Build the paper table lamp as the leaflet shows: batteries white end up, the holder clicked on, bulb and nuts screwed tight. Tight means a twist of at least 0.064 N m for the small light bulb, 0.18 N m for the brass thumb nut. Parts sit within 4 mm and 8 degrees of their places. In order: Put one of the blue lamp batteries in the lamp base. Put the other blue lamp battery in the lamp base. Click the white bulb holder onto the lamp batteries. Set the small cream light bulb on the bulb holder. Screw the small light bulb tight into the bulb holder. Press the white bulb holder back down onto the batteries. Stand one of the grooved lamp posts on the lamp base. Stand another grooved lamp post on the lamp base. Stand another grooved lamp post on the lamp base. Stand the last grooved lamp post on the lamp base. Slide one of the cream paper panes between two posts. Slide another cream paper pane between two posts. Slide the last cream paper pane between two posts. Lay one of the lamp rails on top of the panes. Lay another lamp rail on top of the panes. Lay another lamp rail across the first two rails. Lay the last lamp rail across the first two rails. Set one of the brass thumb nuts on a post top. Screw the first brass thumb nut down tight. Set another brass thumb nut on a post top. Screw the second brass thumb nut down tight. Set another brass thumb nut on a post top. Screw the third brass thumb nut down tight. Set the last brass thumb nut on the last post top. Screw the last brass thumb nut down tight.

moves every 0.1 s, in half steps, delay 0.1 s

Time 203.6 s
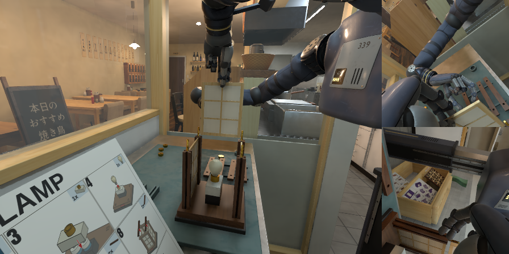C514 R523545418484549415598497480036t515521624i524572625m506573625r490540566l479539559e576521493 L518503392502600504482504402000t515460624i525447625m506445625r490458556l478459551e524473291

hold
L500502500
L502506499
L503510501499500503500
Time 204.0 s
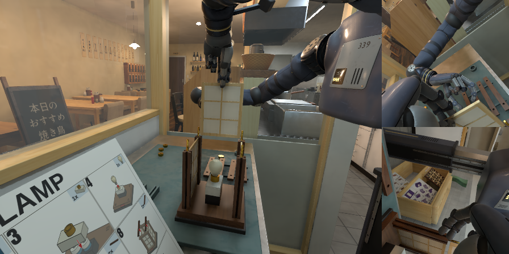C514 R523545418484549414598497480036t515521624i524572625m506573625r490540566l479539559e576521493 L518503392502600504482504402000t515460624i525447625m506445625r490458556l478459551e524473291

L503510501
L500508500
L500508500
L500506500e501496497
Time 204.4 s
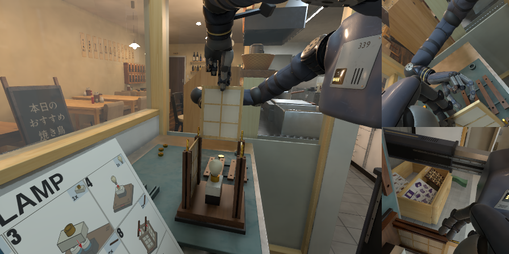C514 R523545418484549414598497480036t515521624i524572625m506573625r490540566l479539559e576521493 L518505392501600503481503402000t515460624i525447625m506445625r490458556l478459551e524474291

L500506500
L500506500
hold
hold
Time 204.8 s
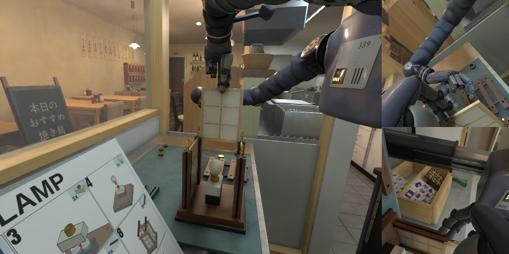C514 R523545418484549415598497480036t515521624i524572625m506573625r490540566l479539559e576521493 L518507392501600503481503402000t515460624i525447625m506445625r490458556l478459551e524473291

hold
L501530497
L501564497
L500584500
L500594500e503546497
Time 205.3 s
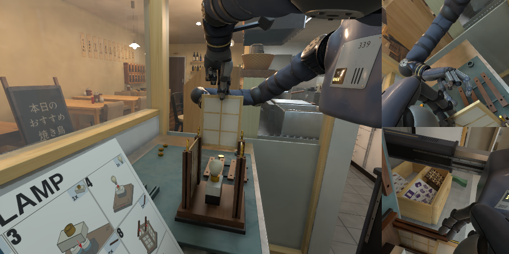C514 R523545418484549414598497480036t515521624i524572625m506573625r490540566l479539559e576521493 L519514392501600503482503402000t515460624i525447625m506445625r490458556l478459551e524478290

L500598500e505544491
L500596500502498499500
L499580498
L499558498
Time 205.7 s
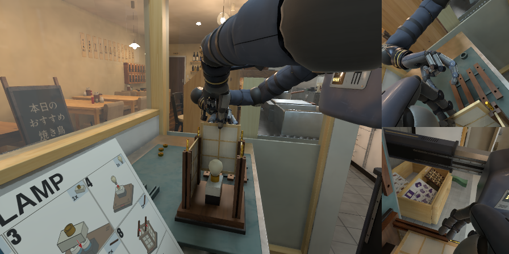C514 R523545418484549414598497480036t515521624i524572625m506573625r490540566l479539559e576521493 L519535392502600503482504402000t515460624i525447625m506445625r490458556l478459551e525488289

L502538499
L502524499
L500512500
hold
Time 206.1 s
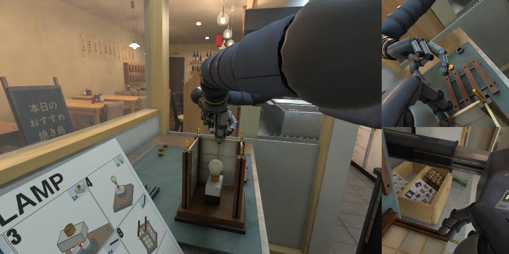C514 R523545418484549415598497480036t515521624i524572625m506573625r490540566l479539559e576521493 L519545392502600504482504402000t515460624i525447625m506446625r490458556l478459551e526494289

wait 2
Lt502490497i498506498m500505498
Lt499500500i500501500m500501500
Lt500501500i500498500m500499500
Lt500502500i500497500m500497500
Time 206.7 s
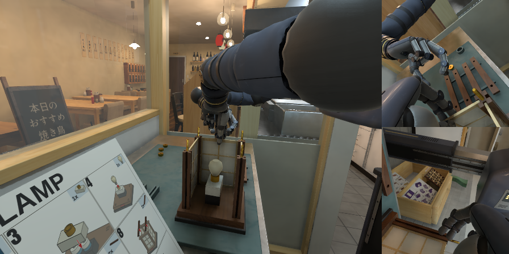C514 R523545418484549415598497480036t515521624i524572625m506573625r490540566l479539559e576521493 L519545392501600504482504402001t515462625i525446626m506445625r490458556l478459551e526494289

Lt500503500i500496500m500496500
Lt500508500i500492500m500492500r500501502l500501501
Lt500508500i500492500m500493500r500503503l500501504
Li499494500r500501506l500501503
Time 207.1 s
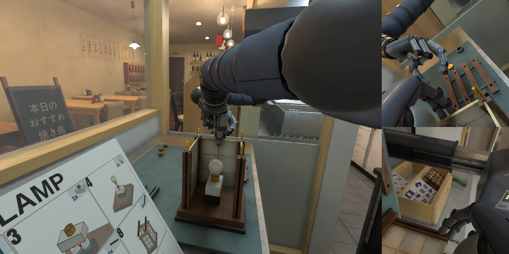C514 R523545418484549414598497480036t515521624i524572625m506573625r490540566l479539559e576521493 L518545392501600504482504402013t515467625i525440626m506439625r490458557l478459552e526494289

Lr500501504l501501505
Lr500500503l501501504
Lr500500502l501501504
Lr500500502l500500502
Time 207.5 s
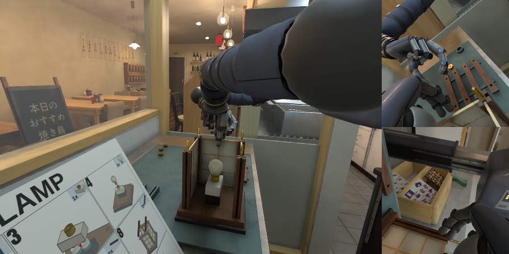C514 R523545418484549414598497480036t515521624i524572625m506573625r490540566l479539559e576521493 L518545392501600504482504402020t515471625i524436626m506436625r490460562l479461557e526494289

L500484500r500500502
L497458499500496500500r500500502l500500501
L493444499501486497500r500500502e498464490
L487448499501474497500
